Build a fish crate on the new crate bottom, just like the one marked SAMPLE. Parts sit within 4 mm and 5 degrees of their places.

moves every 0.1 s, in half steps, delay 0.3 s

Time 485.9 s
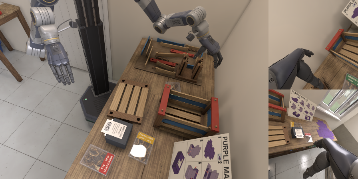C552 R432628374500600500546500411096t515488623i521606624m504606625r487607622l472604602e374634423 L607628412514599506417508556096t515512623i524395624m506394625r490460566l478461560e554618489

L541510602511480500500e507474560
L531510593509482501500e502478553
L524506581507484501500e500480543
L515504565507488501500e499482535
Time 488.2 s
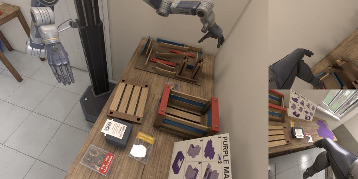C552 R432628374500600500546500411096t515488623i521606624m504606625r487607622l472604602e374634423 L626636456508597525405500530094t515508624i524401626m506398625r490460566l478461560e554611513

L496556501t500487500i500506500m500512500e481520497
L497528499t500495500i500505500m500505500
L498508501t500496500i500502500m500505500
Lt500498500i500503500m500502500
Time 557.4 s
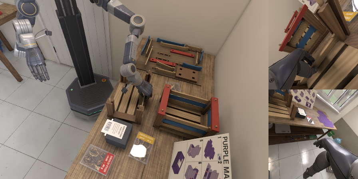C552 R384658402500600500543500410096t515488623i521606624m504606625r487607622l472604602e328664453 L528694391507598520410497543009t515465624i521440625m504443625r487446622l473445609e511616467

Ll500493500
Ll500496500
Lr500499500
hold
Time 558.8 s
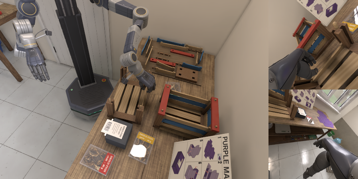C552 R384658402500600500543500410096t515488623i521606624m504606625r487607622l472604602e328664452 L528670391507598520410498543015t515468624i521438625m504438625r487437622l473436609e516602470

L543460595496462501500i500499500r500499500e535480561
L553482615494454502500e538492578
L556494622494450502500t500501500m500499500l500499500e535500581
L556500624494450500500e529506583
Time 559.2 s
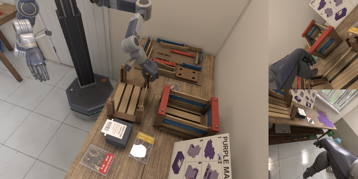C552 R384658402500600500543500410096t515488623i521606624m504606625r487607622l472604602e329664454 L532654401504598519405498530016t515469624i521438625m504437625r487437622l473435609e521595479

L556500622493450499500i500499500r500499500e523504590
L555500625496450500500e517504584
L555498625496450500500t500501500m500499500l500499500e510504584
L554500623495450498500e505504587
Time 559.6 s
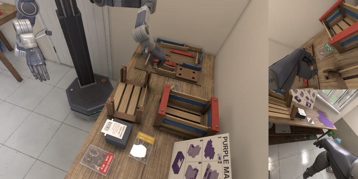C552 R385657403500600500543500410096t515488623i521606624m504606625r487607622l472604602e329664453 L544652427498599514400498494018t515470624i521437625m504437625r487436622l473434609e528595499

L552500624497450497500t500501500i500499500r500499500l500499500e499506582
L551498622497450497500e494486576
L551498622496450495500t500501500m500499500r500499500l500499500e490476571
L554498623498450494500e486486568
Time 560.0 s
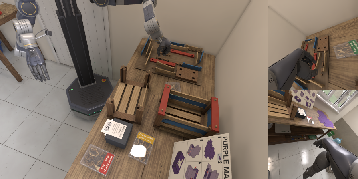C552 R385657403500600500543500410096t515488623i521606624m504606625r487607622l472604602e329664453 L556652454494600508410498457020t515471624i521436625m504436625r487436622l473433609e530596518

L551498622498450494500t500501500i500499500m500499500r500499500l500499500e485500560
L551500622498450494500e484504556
L550504618498452494500t500501500m500499500l500499500e485506547
L544524605498458494500e488516535
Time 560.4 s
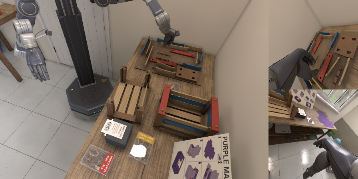C552 R384657403500600500543500410096t515488623i521606624m504606625r487607622l472604602e328664452 L568652480495600503432499426022t515471624i521435625m504435625r487434622l472432609e527593534

L534544585500466494500
L523562558500476496500
L513572532501488497500
L503572514500496500500e501534493
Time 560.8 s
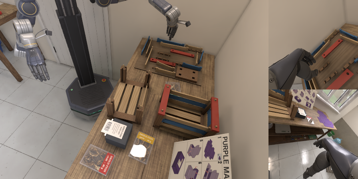C552 R385657403500600500543500410096t515488623i521606624m504606625r487607622l472604602e329664453 L579656504498600500461499408023t515472624i521434625m504434625r487434622l472432609e524597543

L499568503500498500500
L498566501
L496564500
L496560501
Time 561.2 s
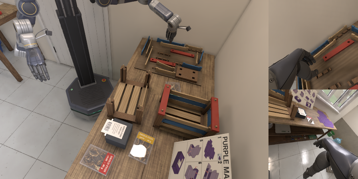C552 R385657403500600500543500410096t515488623i521606624m504606625r487607622l472604602e329664453 L582672511499600500470500405023t515472624i521434625m504434625r487434622l472431609e524605542

L498552501
L498530501e501512491
hold
hold
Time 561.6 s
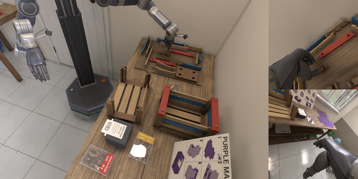C552 R385657403500600500543500410096t515488623i521606624m504606625r487607622l472604602e329664453 L582686511499600500470500405023t515472624i521434625m504434625r487434622l472431609e523613539

hold
hold
hold
hold
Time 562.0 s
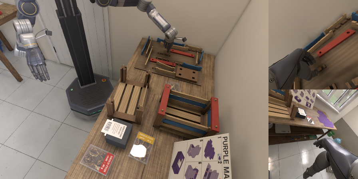C552 R385657403500600500543500410096t515488623i521606624m504606625r487607622l472604602e329664453 L582689511499600500470500405023t515472624i521434625m504434625r487434622l472431609e523613539

hold
L497498499
hold
L496498500
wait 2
L496522500
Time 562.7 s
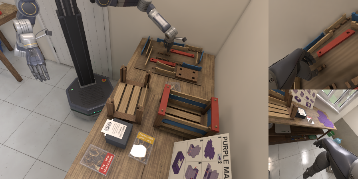C552 R385657403500600500543500410096t515488623i521606624m504606625r487607622l472604602e329664453 L582689510499600500470500405023t515472624i521434625m504434625r487434622l472431609e523613539

L496544500499500498500
L497550499
L498540501
L498522501
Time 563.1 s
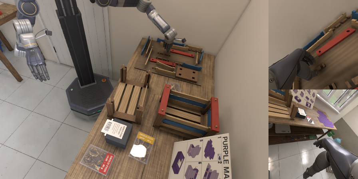C552 R385657403500600500543500410096t515488623i521606624m504606625r487607622l472604602e329664453 L582694510500600500470500405023t515472624i521434625m504434625r487434622l472431609e523616538

hold
hold
Lt500496500i500503500m500504500r500505500l500504500
L498500501t500495500i500504500m500505500r500506500l500505500
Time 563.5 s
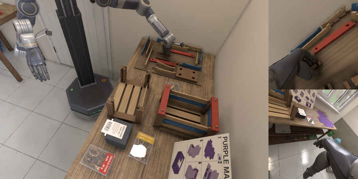C552 R385657403500600500543500410096t515488623i521606624m504606625r487607622l472604602e329664453 L582699510500600500470500405023t515472624i521434625m504434625r487434622l472431609e523619536

Lt500495500i500504500m500505500r500506500l500505500
Lt500495500i500504500m500505500r500506499l500506500
Lt500496500i500504500m500505500r500506500l500506500
Lt501500500i500504500m500506500r500503500l500506500
Li500505500m500500499r500500499l500506500
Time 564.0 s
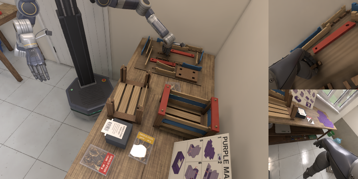C552 R385657403500600500543500410096t515488623i521606624m504606625r487607622l472604602e329664453 L582700510500600500470500405015t515468624i521438625m504439625r487440622l472436609e523619536

Lt500497499i500501500m501502499r500503499
Lt501485496i500504498m501504498
Lt502475491i500509496m501507497r501503499
Lt503470487i499514494m500509496r501505498
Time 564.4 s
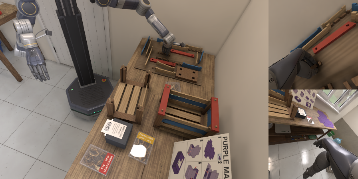C552 R385657403500600500543500410096t515488623i521606624m504606625r487607622l472604602e329664453 L582700510500600500470500405012t515469625i521442626m503441626r487442622l472444610e522619537

Lt503471488r501506498
Lt503472488r501505498
hold
hold
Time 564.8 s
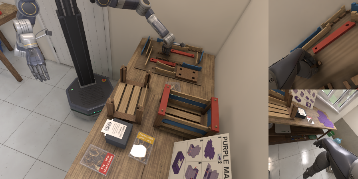C552 R385657403500600500543500410096t515488623i521606624m504606625r487607622l472604602e329664453 L582700510500600500469500405009t514465624i520442625m503441626r488442622l472446609e523619536

L496498500
L494498496
L494498491
L492498486
L490498480e506496487
L488498477t504475489i500516494m501511495
L488498475
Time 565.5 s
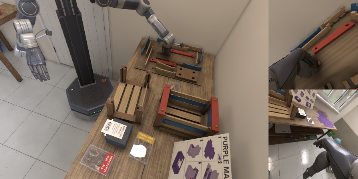C552 R385657403500600500543500410096t515488623i521606624m504606625r487607622l472604602e329664453 L582700510500600500470500405008t514464624i520441625m503441626r488442622l472446609e523619536

L490498476
L492498480
L493498481
L493498483
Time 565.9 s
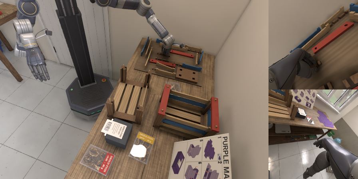C552 R385657403500600500543500410096t515488623i521606624m504606625r487607622l472604602e329664453 L580700506500600500470500405008t515464624i520440625m503440626r488442622l472446609e523619534

L494498485
hold
hold
hold
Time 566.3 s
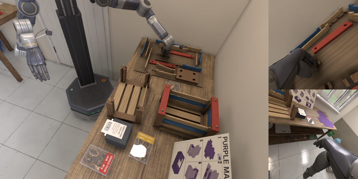C552 R385657403500600500543500410096t515488623i521606624m504606625r487607622l472604602e329664453 L579700504500600500470501405008t515463624i520440625m503440626r488442622l472446609e524619532

L497498497
L498498501t502481493i500513495m501509496r500503499
L499498503t501493498i500504499m500503499r500501500
L500498504t500501500i500499500m500499500r500499500l500499500
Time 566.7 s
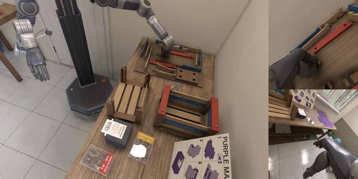C552 R385657403500600500543500410096t515488623i521606624m504606625r487607622l472604602e329664453 L579700504500600500470500405008t515463624i520440625m503440626r488442622l472446609e524619533

Lt500501500i500497500m500497500r500497500l500497500
Lt500502499i500496500m500496500r500496500l500496500
Lt500503499i500495500m500495500r500495500l500495500
Lt500507500i500495500m500495500r500493500l500491500
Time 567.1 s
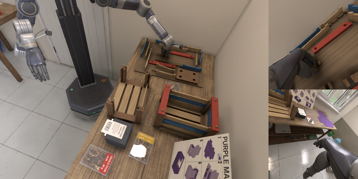C552 R384658403500600500543500410096t515488623i521606624m504606625r487607622l472604602e329664453 L579700504500600500469500405011t515466624i520440626m503440626r488442622l472445609e523619533

Ll501492500
Lt500504501i500499500l500492500
L498494501l500495500
L498470501
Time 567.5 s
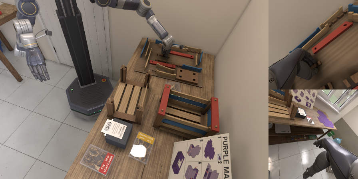C552 R385657403500600500543500410096t515488623i521606624m504606625r487607622l472604602e329664453 L580700504500600500470500405022t515471624i520434625m503434626r488435622l472437609e523619533

L499444503t501499500i501501500m501501500r499500500l500499500
L501424513500502500500e502456527
L504418526t500498500r500502500l500502500e499450535
L514432561500504500500t500494498i500503499m500502499r500502500e490458549
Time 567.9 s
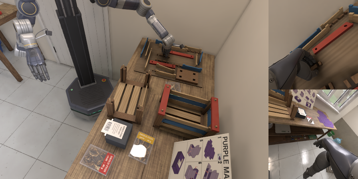C552 R385657403500600500543500410096t515488623i521606624m504606625r487607622l472604602e329664453 L580696504500600500470500405025t515473625i520434625m503433626r488433622l472431609e524617535

L522452592500508500500t500496500i500503500m500503500r500504500l500504500e477466565
L528468612501510502500t501493498i499504499m500503499e470476566
L529478615500512500500t500500501i500501500m500503500r500503500l500503500e470478560
L526494608500510500500t500498500i500502500m500501500
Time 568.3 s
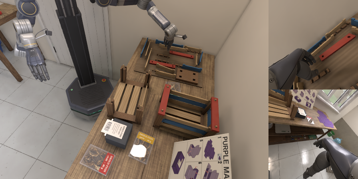C552 R385658402500600500543500410096t515488623i521606624m504606625r487607622l472604602e329664453 L582680514500600500467500406019t515470624i521436625m504435625r488435622l472433609e521607546

L520514593500508500500t501490497i500506499m500503499
L512534558t500498500i500501500m500501500
L505544522501502497500t501490497i500505499m500504499
L500530504t499502501i500499500m499500500
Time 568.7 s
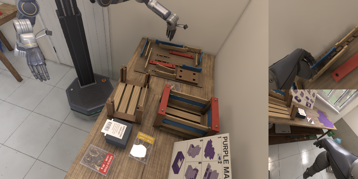C552 R385657403500600500543500410096t515488623i521606624m504606625r487607622l472604602e329664453 L589678538499600500460500408014t515467624i521438625m504438625r487438622l472436609e515605557

Lt499506502i500498501m500499501
L496496501500500500500
L496496501m500499501
L498498501t500502500
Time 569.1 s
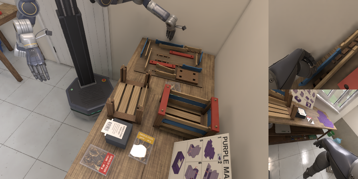C552 R385657403500600500543500410096t515488623i521606624m504606625r487607622l472604602e329664453 L590685543500600500458500409004t516460622i521442624m504440624r487438622l472436609e514609557

hold
hold
hold
L497520499
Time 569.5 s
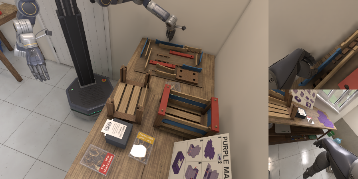C552 R385657403500600500543500410096t515488623i521606624m504606625r487607622l472604602e329664453 L590685543500600500458500409014t515467624i521439625m504439626r487438622l472436609e514609557

L499542498e504518488
L500550500
L498544501
L496526501
L496506501
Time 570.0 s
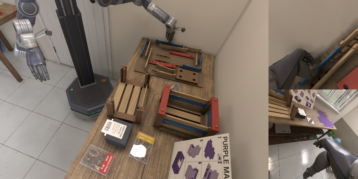C552 R385657403500600500543500410096t515488623i521606624m504606625r487607622l472604602e329664453 L590691543500600500458500409014t515468624i521439625m504439626r487438622l472436609e515613555

hold
Lt500496500i500504500m500505500r500505500l500505500
Li500505500m500506500l500506500
L500500500t500496500i500506500m500506500r500506500l501506500
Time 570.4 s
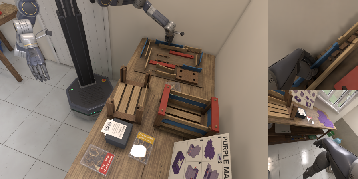C552 R385657403500600500543500410096t515488623i521606624m504606625r487607622l472604602e329664453 L590696543500600500458500409014t515468624i521439625m504439626r487438622l472436609e515615554

Lt500496500i500506500m500506500r500506500l501506500
Lt500499500i500502500m500501500r500507500l500506500
Lt501493498i500504498m500501499
Lt502486495i499507496m500502497
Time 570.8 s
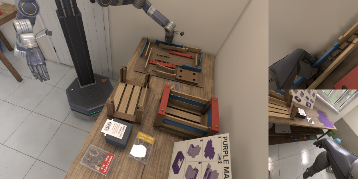C552 R385657403500600500543500410096t515488623i521606624m504606625r487607622l472604602e329664453 L590696543500600500458500409006t515465624i521443626m504445626r487444622l472442610e515615554

Lt502482493i499510495m501504497r501503499
Lt501484494i499510496
Lt501484494i499511496m500505498r501504498l501501500
hold
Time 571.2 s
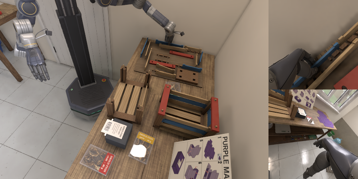C552 R385658403500600500543500410096t515488623i521606624m504606625r487607622l472604602e329664453 L591696543500600500458500409004t515463624i521443625m504445625r487449622l472448610e515615554

hold
L496470500i500512496m501504499r500502499
L494442496
L490424485500506500500e499454518
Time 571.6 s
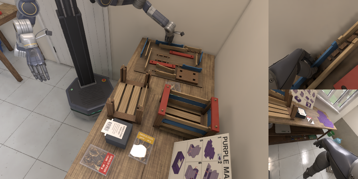C552 R385657403500600500543500410096t515488623i521606624m504606625r487607622l472604602e329664453 L591696543500600500458500409003t516462624i520443625m503446625r488450622l473448610e515615554

L485420467500510500500
L473428440500518500500
L463444414500524500500
L456458397500530500500e508476493
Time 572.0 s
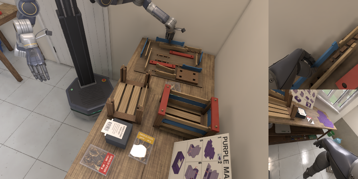C552 R385657403500600500543500410096t515488623i521606624m504606625r487607622l472604602e329664453 L589684540500600500455500410003t516463624i521443626m504446625r488450622l473449610e515606558

L453466388500532500500e515474483
L449470385499532503500e518482475
L449470385499534503500e520488470
L452470386498534501500t499484494e524488462
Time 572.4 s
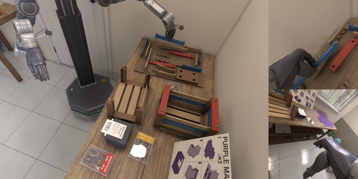C552 R385657403500600500543500410096t515488623i521606624m504606625r487607622l472604602e329664453 L581673520501600500439501421003t516463624i521443626m504446625r488450622l473449610e516601556

L452472386498532501500e527488455
L452470386500532500500e528488446
L451470384500534500500e527488439
L451470384499534503500e526490431
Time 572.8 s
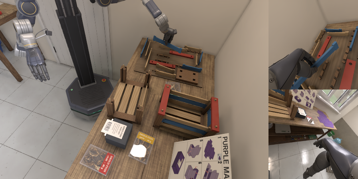C552 R385658403500600500543500410096t515488623i521606624m504606625r487607622l472604602e329664453 L571666495500600500421500439003t516463624i521443626m504446625r488450622l473449610e521598548

L450470386499532503500e524490430
L450470386498532501500e519490425
L452472386500534500500e516488418
L452470386500534500500e512492418
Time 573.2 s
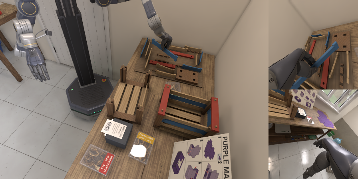C552 R385658403500600500543500410096t515488623i521606624m504606625r487607622l472604602e329664453 L560660469499600500408499460003t515463624i521443626m504446625r487449622l473449610e527595533

L452470386498532501500e506490413
L452472386498532501500e501490411
L452470386498534501500e495490412
L453470388498534501500e489488414
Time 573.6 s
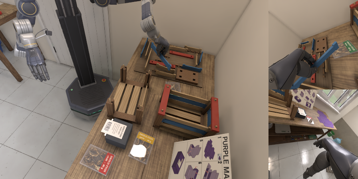C552 R385657403500600500543500410096t515488623i521606624m504606625r487607622l472604602e329664453 L550654444499600501401499485003t515463624i521443626m504446625r487449622l473449610e530593515

L452470386500532500500
L452468386500532500500
L451472388498532501500
L452482392498532501500e468498420
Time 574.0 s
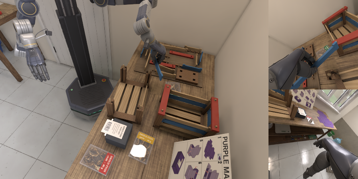C552 R385658402500600500543500410096t515488623i521606624m504606625r487607622l472604602e329664453 L540648418498600501401498510003t515463624i521443626m504446625r487449622l473449610e527591495

L459498402500530500500e465504424
L471526434500520500500e474516452
Re498500494 L485552469497510499500e488528475
L497558493e497530493
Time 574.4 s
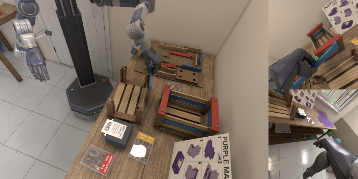C552 R384658402500600500543500410096t515488623i521606624m504606625r487607622l472604602e329664453 L529643393498600502406497534003t515463624i521443626m504446625r487449622l473449610e520590477

L501548502
L501528504
hold
hold
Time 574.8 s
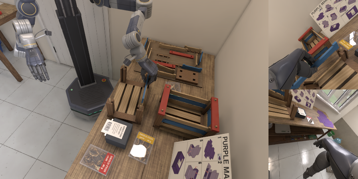C552 R384658402500600500543500410096t515488623i521606624m504606625r487607622l472604602e328664452 L526654386498600502409498540003t515463624i521443626m504446625r487449622l473449610e519596474

hold
hold
hold
hold
L499500503
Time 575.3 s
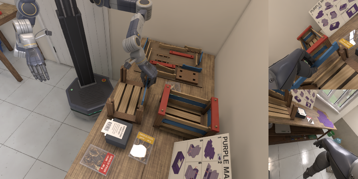C552 R384658402500600500543500410096t515488623i521606624m504606625r487607622l472604602e328664452 L526656386498600501408498540003t515463624i521443626m504446625r487449622l473449610e519597474

hold
Lt498485494m500503498
hold
L499498503
L499500503
L499512503497502497500
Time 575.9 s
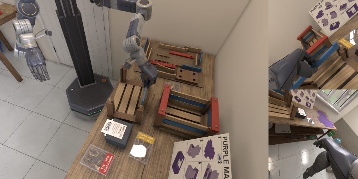C552 R384658402500600500543500410096t515488623i521606624m504606625r487607622l472604602e328664452 L526656386498600501408498540003t515463624i521444626m504446625r487449622l473449610e519597474

L500524504495502493500
L500520504
L499510503
L499508503
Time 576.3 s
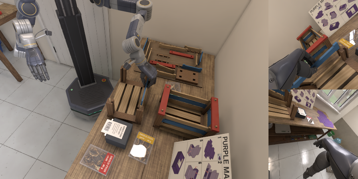C552 R384658402500600500543500410096t515488623i521606624m504606625r487607622l472604602e328664452 L527659386501600499409501541003t515463624i521444626m504446625r487449622l473449610e519598475

L499508503
L499508503
L499508503
L501506502
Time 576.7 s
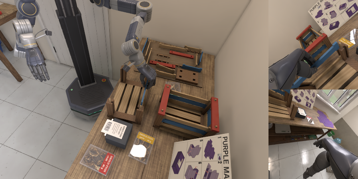C552 R384658402500600500543500410096t515488623i521606624m504606625r487607622l472604602e328664452 L526662387501600499409501541003t515463624i521444626m504446625r487449622l473449610e519600475

hold
hold
hold
Lt500484495m500502500r501504498
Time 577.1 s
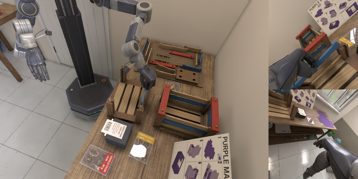C552 R384658402500600500543500410096t515488623i521606624m504606625r487607622l472604602e328664452 L527663387501600499409501541003t515463624i521444626m504446625r487449622l473449610e519601475

L498498501
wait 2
L499490503504498499500
L501484502507498497500
L500490500506498498500
L498500501
